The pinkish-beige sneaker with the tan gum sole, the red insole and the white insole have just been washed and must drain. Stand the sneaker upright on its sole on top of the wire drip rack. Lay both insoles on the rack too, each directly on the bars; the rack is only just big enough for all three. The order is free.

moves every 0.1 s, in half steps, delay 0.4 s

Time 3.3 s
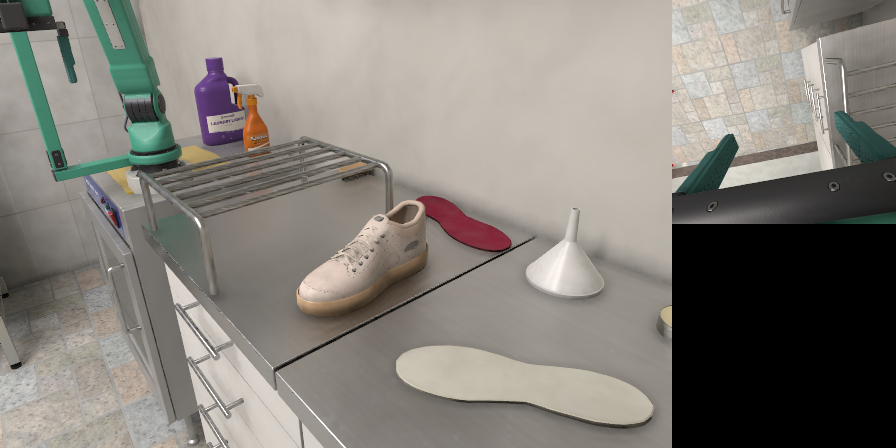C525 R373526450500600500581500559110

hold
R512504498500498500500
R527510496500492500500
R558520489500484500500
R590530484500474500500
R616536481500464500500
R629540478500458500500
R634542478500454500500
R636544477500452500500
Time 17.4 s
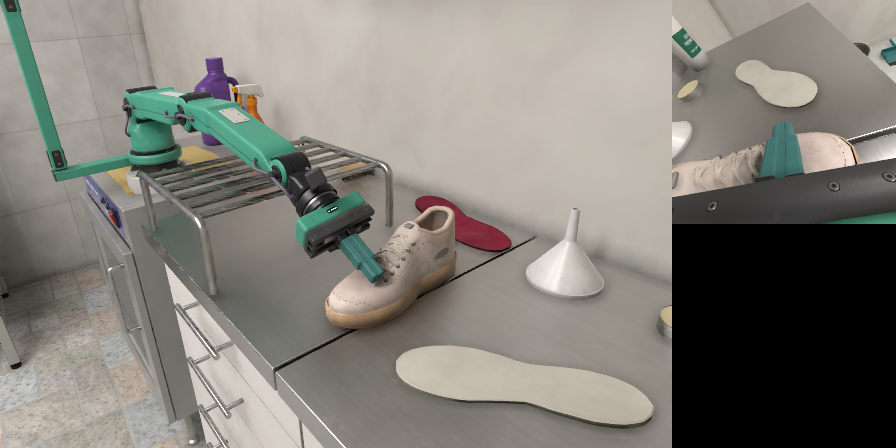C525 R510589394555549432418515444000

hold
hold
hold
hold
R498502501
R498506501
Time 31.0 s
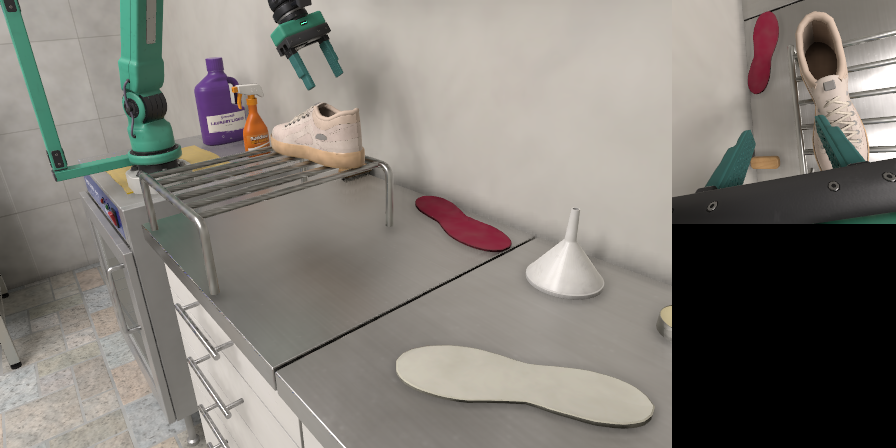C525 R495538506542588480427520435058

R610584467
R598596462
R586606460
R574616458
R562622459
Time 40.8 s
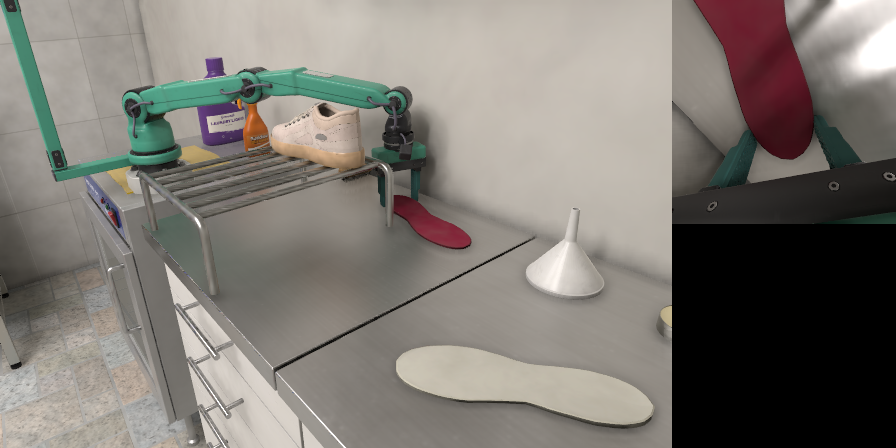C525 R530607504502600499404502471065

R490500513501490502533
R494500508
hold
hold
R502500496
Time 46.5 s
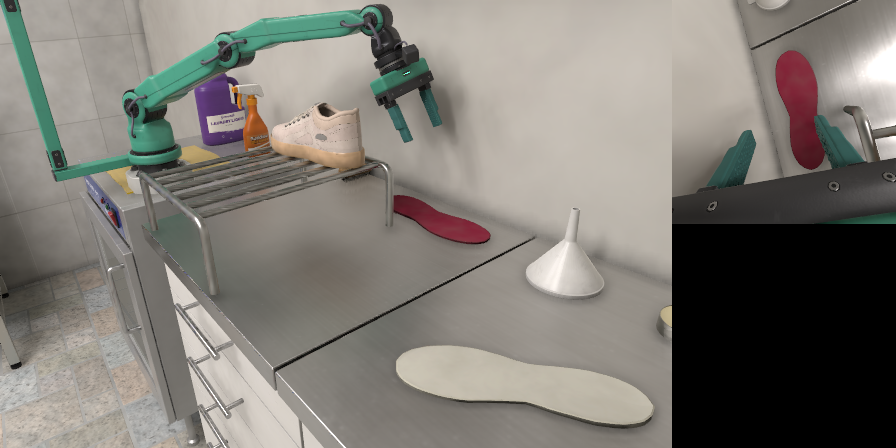C525 R539561482538590481419523446065

hold
R500500500500500500497
hold
R500500500500500500497
hold
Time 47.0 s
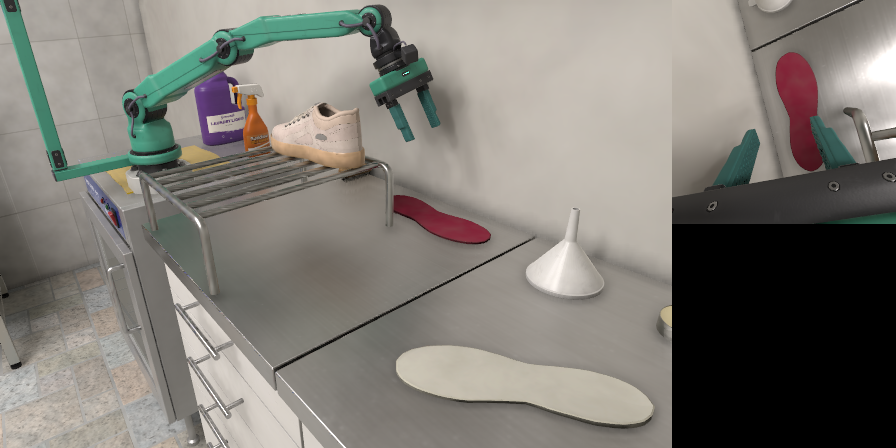C525 R539561482539590481419523446059

R500500500500500500497
hold
R500500500500500500497
hold
R500500500500500500497
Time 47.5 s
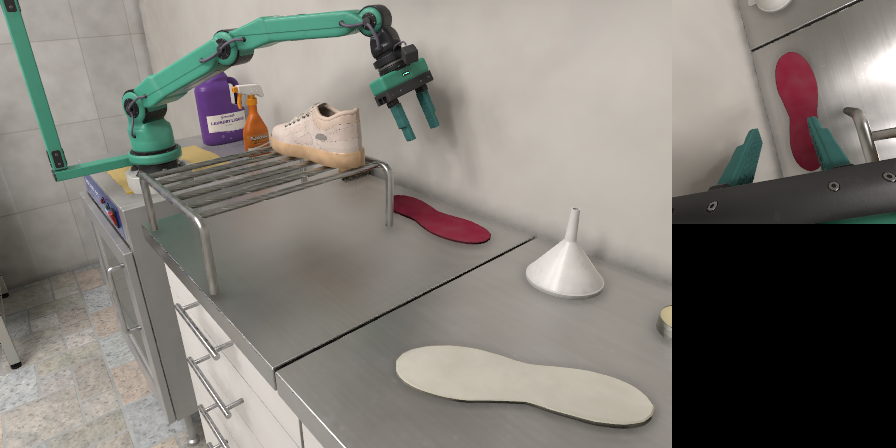C525 R539561482539590481419523446050

hold
R500500500500500500497
hold
R500500500500500500497
hold
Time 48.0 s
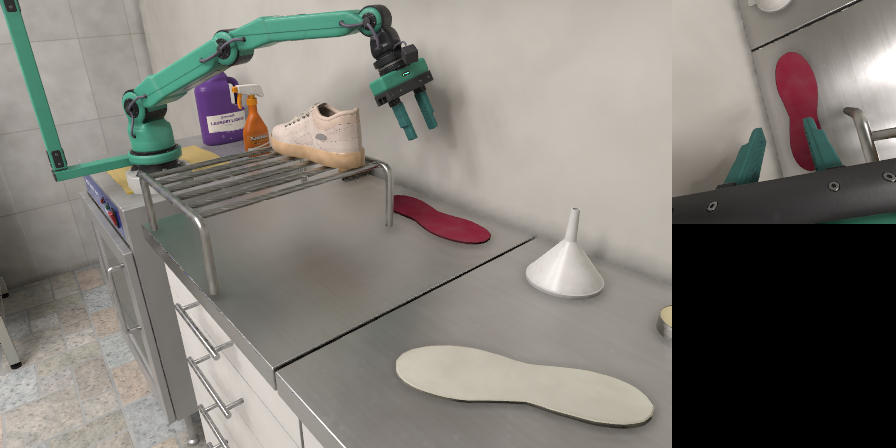C525 R539561482539590481419523446044

R500500500500500500497
hold
R500500500500500500497
hold
R500500500500500500497
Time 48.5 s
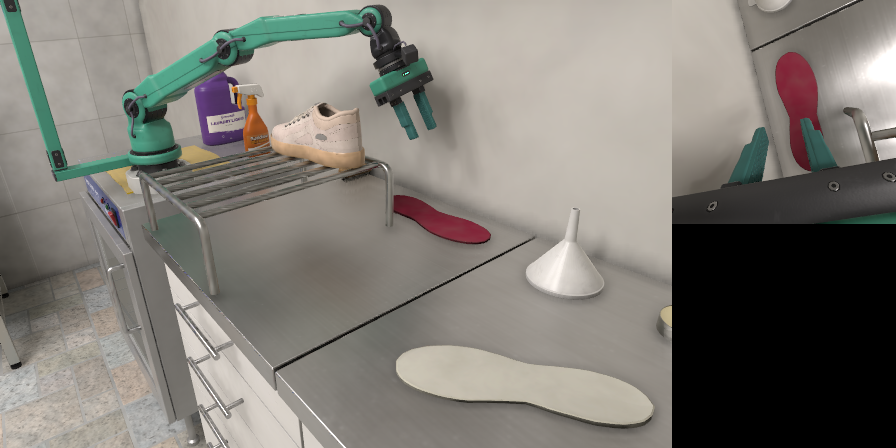C525 R539561482539590481419523446035

hold
R500500500500500500497
hold
R500500500500500500497
hold
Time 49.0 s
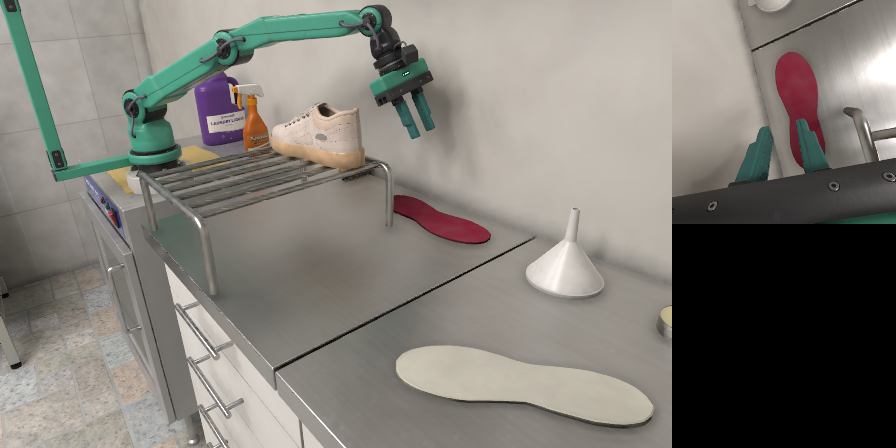C525 R539561482539590481419523446029

R500500500500500500497
hold
R500500500500500500497
hold
R500500500500500500497
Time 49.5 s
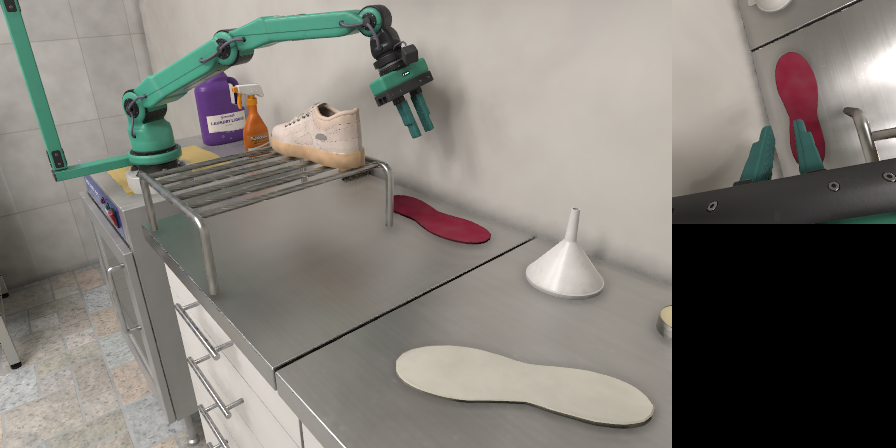C525 R539561482539590481419523446020

hold
R500500500500500500497
hold
R500500500500500500497
hold
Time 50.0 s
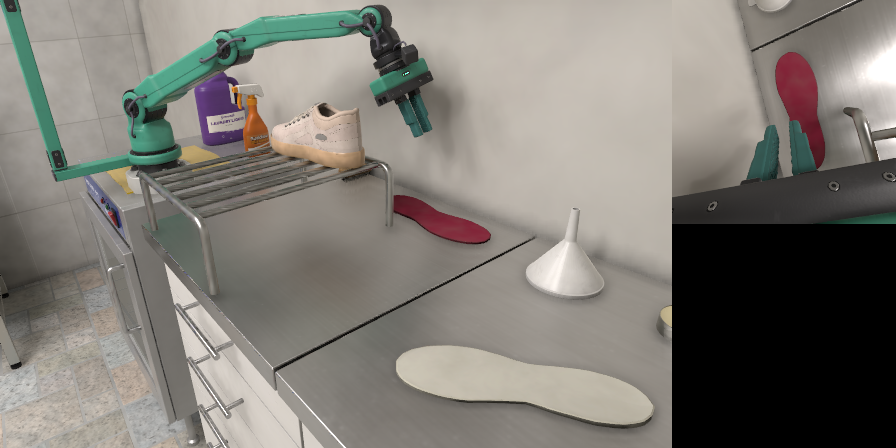C525 R539561482539590481419523446014

R497500505503502503540
R487498516508508506540
R475496533519522513540
R457492555529544520540
R449492570537564524540
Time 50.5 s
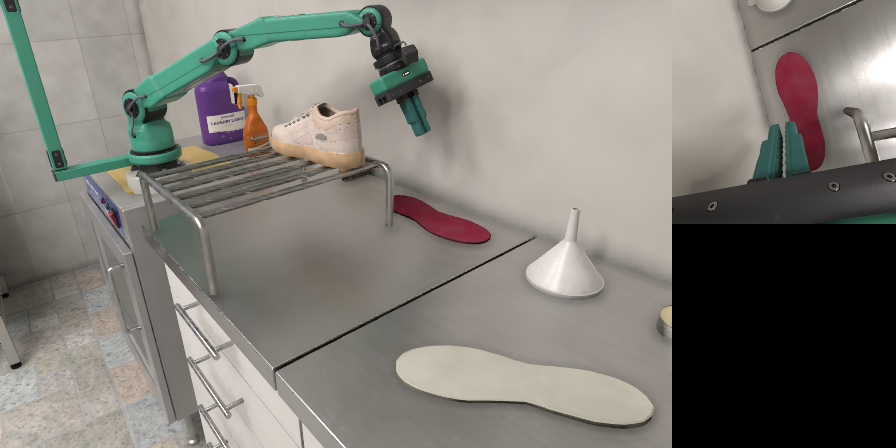C525 R539561482539590481419523446006

R447494574539582522540
R452496568535592521540
R459498557530598517540
R465500546525602515540
R473502537520604512536
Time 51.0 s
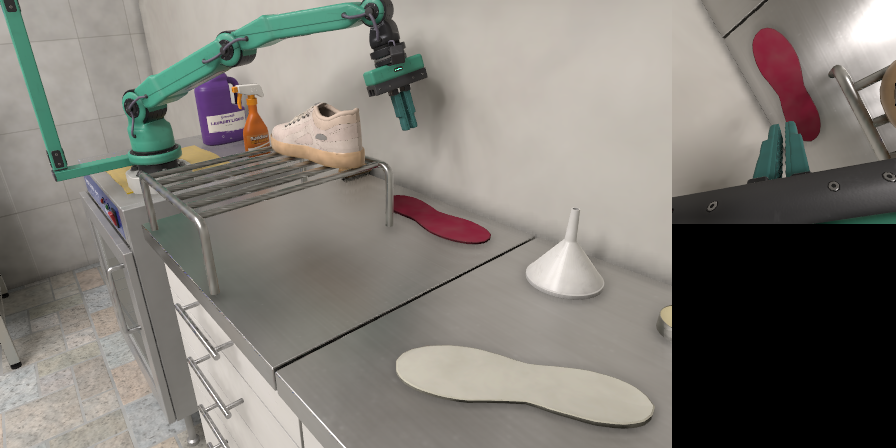C525 R532560491525596489406521473014

R478504530516604510500
R483506524513604510500
R488506520509604508500
R490510516508606506500
R493510513507606505500
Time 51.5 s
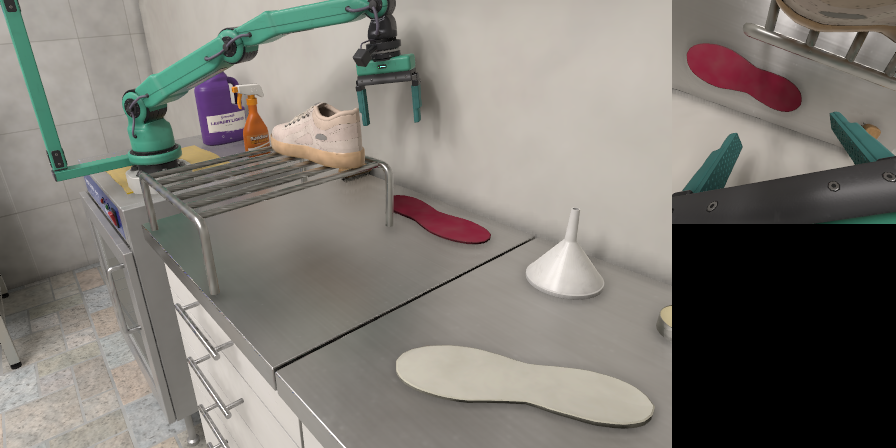C525 R525560501509600496410509544100

R494512512504606505500
R498512510504606505500
R499516506503606503500
R501518504501606502500
R504522502500606500500
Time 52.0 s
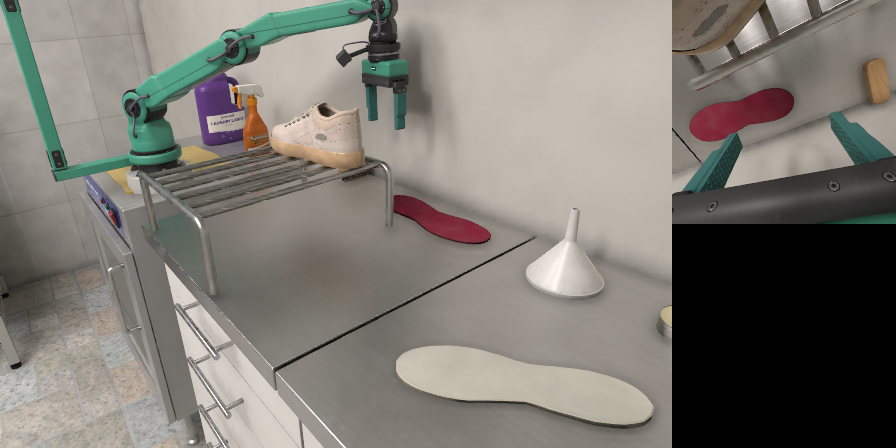C525 R522562505502600499464502593100

R507526502500606500500
R510532500500606500500
R513544497500602500500
R518558493499590498500
R524578491500570497500
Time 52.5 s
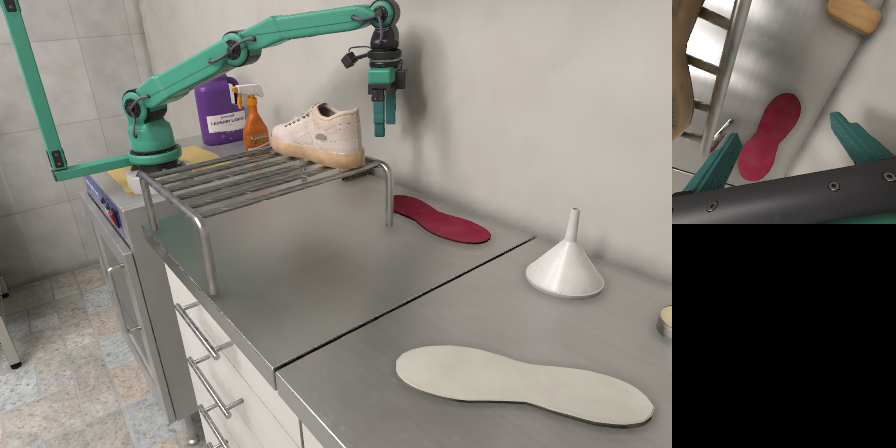C525 R523565506500600500537500593100

R527600489499542496500
R527612489499520496500
R522614489
R518604490
R512584493
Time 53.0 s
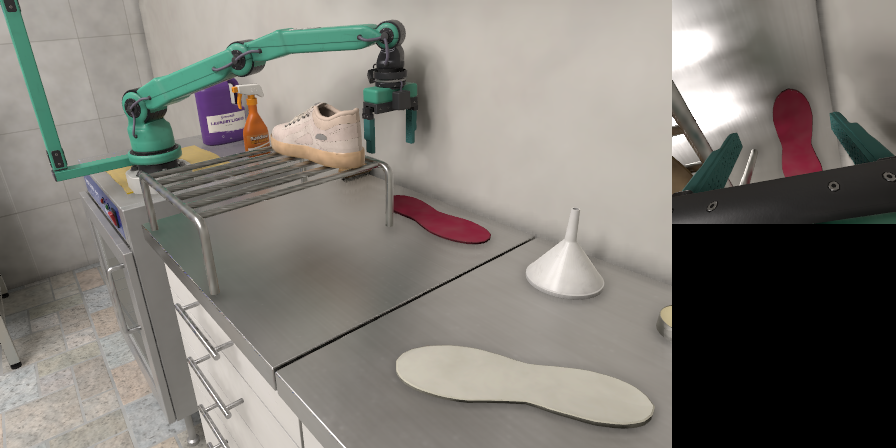C525 R526576505501600500585499553100

R507562496
R504540499
R502524499
hold
hold
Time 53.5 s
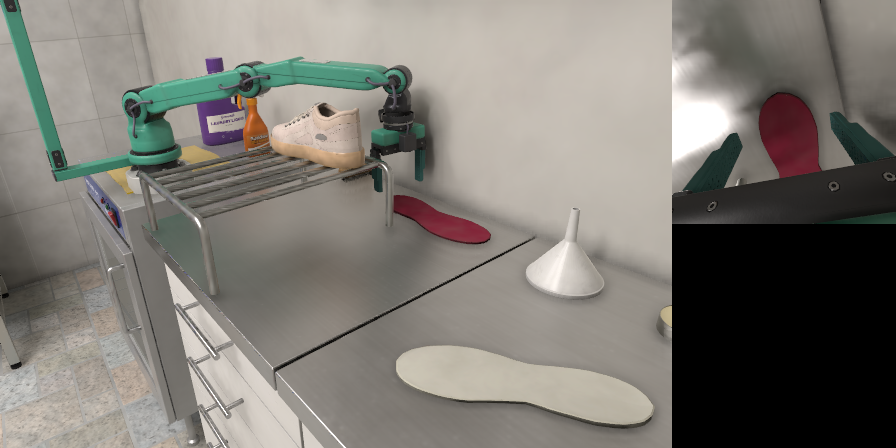C525 R530598503502600499588498548100

hold
hold
R499510498
R497520497501498502500
R497528497
R499528498501498502494
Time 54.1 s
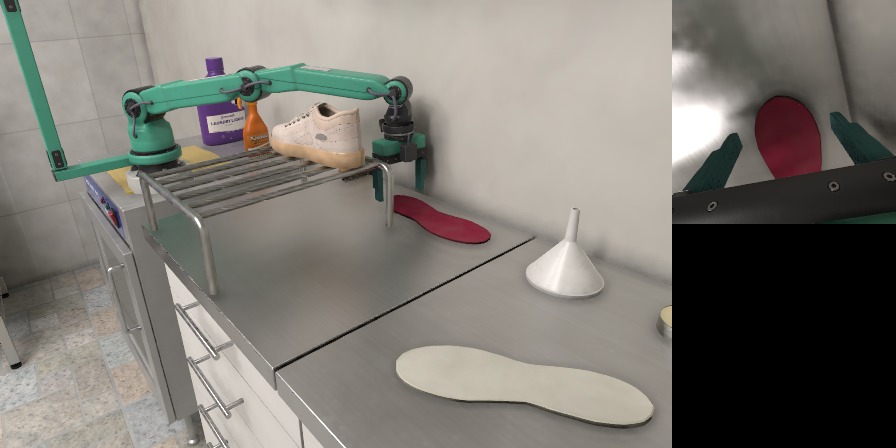C525 R530602503502600499588498548100

R500522500500500500500
R502514499
hold
hold
hold
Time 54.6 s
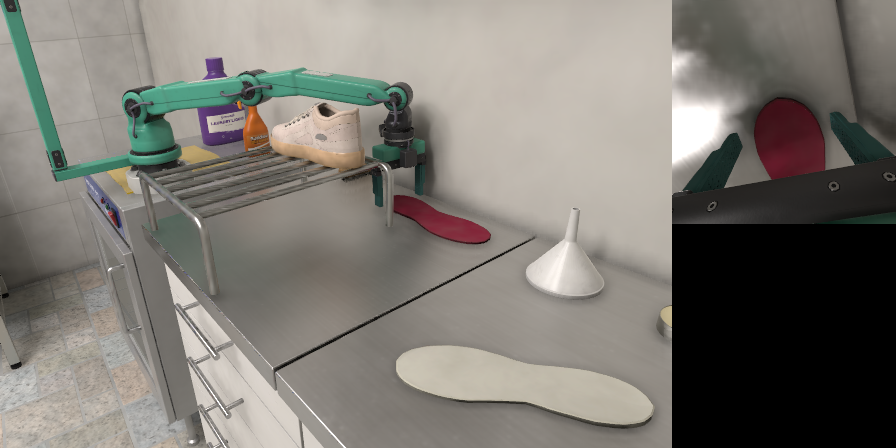C525 R530605502502600499587499549100

R498500501500500500460
R498500501500500500460
R500500500500500500473
hold
hold
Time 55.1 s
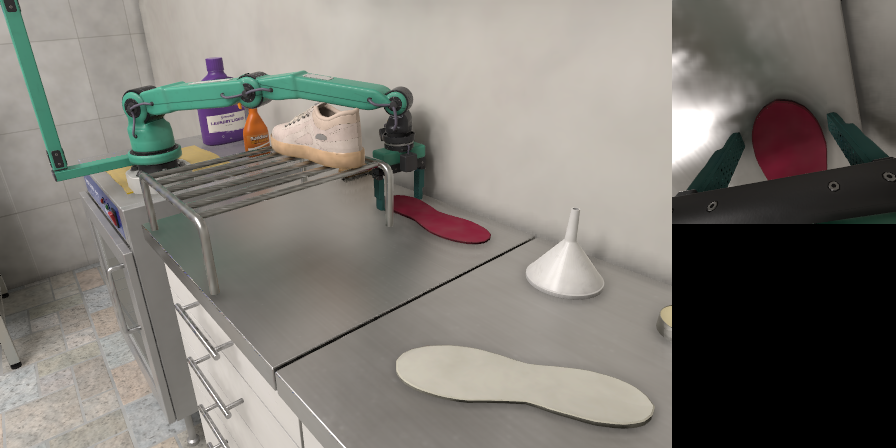C525 R530607502502600499587499549094

R500500500
hold
hold
hold
hold
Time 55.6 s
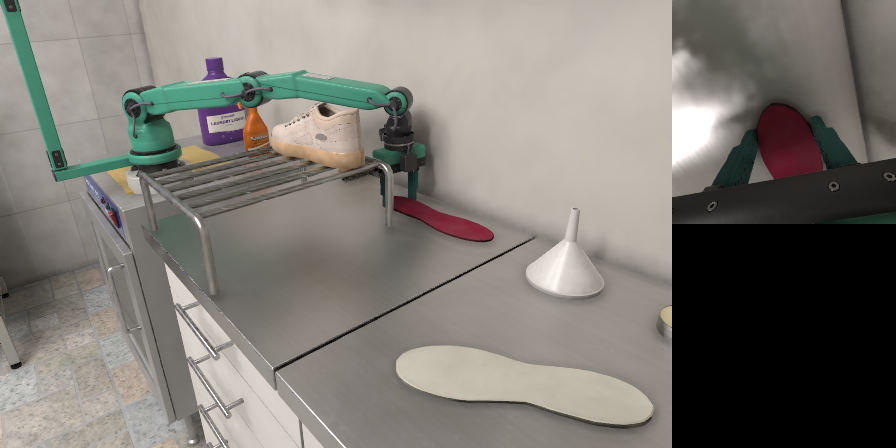C525 R530607502502600499587499549058

R500486500500500500495
R498468501
R500434503
R497408505
R492386506
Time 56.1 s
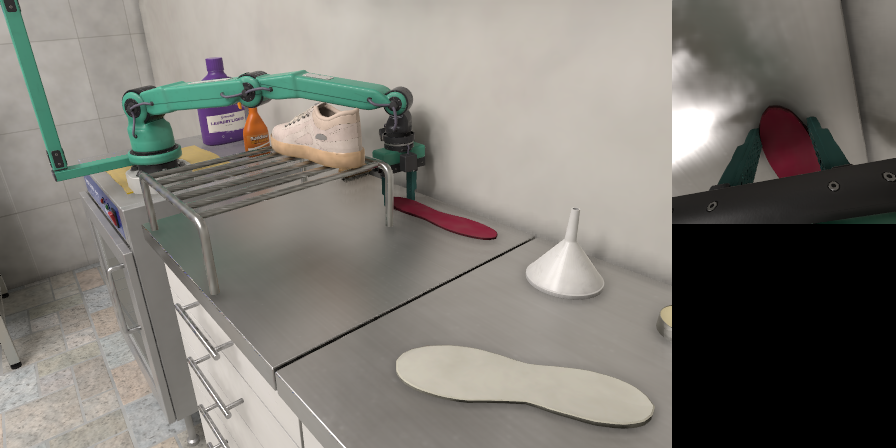C525 R530607502502600499587499549052

R488374510
R483370514
R480370516
R474372519
R470372520
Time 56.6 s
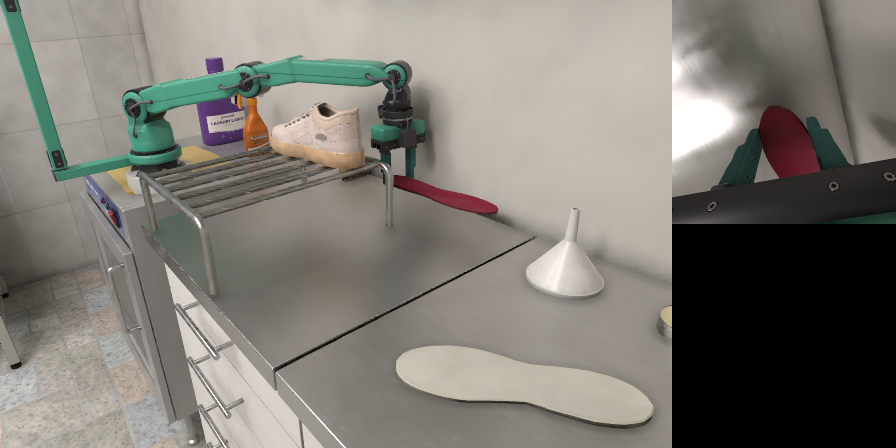C525 R529591503502600499587499549051

R464374519
R460376517
R459384516
R459392513
R465416508
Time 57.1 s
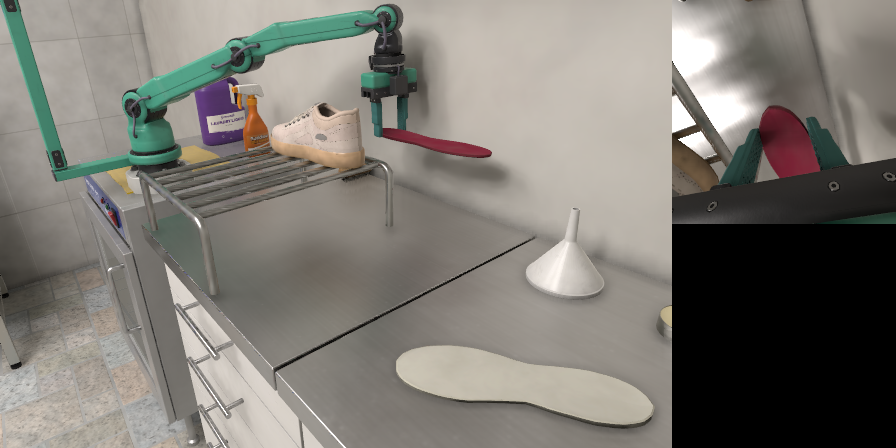C525 R524564507502600499587499549051

R473442504
R484468503
hold
hold
hold
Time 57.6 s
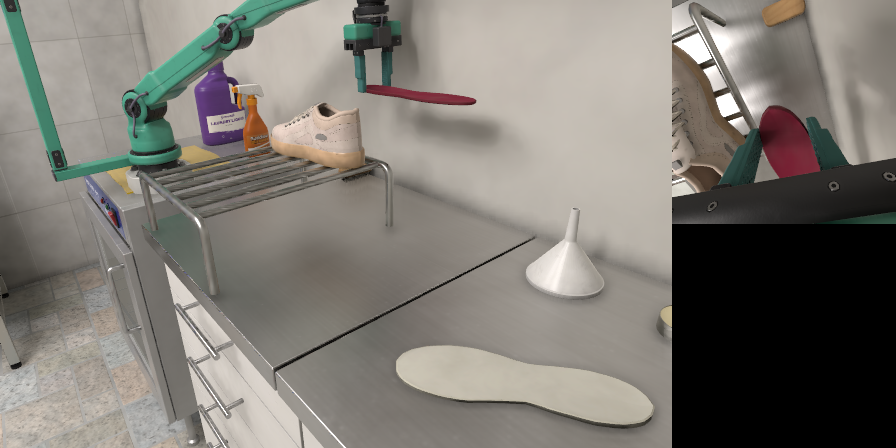C525 R517543509502600499587499549051

hold
R488498502
R477496506
R457492501
R439490498
R426490491500502500500
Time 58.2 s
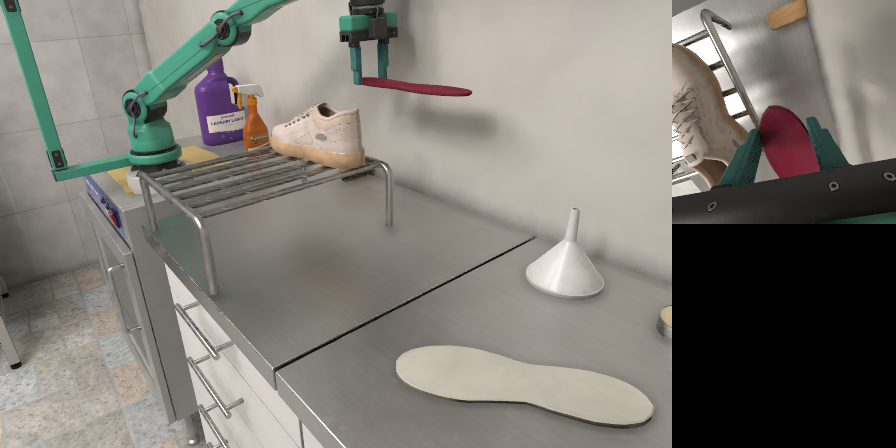C525 R515540510502600499587499549051

R410490481
R394494465
R385498447500502500500
R380502435500504500500
R382504428
